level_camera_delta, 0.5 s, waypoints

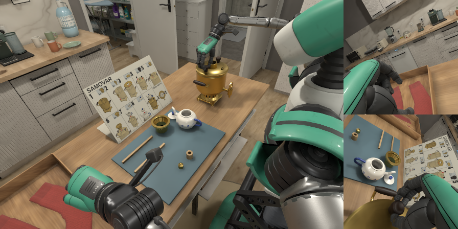R 147 456 897, 1 100 0, -84 0 -54, 20, tips 16 30 124, 24 66 125, 6 65 125, -10 40 64, -22 39 58. L -218 419 241, -34 86 37, 83 46 -31, 32, tips 16 -14 124, 15 -79 126, 6 -44 74, -10 -40 66, -21 -39 60. Base. Camera 699, -4 65 76, 100 6 0

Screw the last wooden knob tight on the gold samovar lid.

R502500500501577500484t501513496i499492498m500493498r500500494l501500496 L500500500500500500501t500500500i500500500m500500500r500500499l501500499
